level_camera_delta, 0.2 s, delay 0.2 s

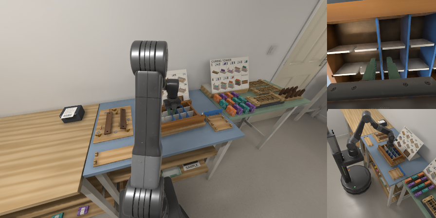R 56 556 641, 0 100 0, 95 0 32, 24. Base. Camera 1490, 0 62 78, 100 0 0

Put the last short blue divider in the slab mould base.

R555462511500471500500 B500500500
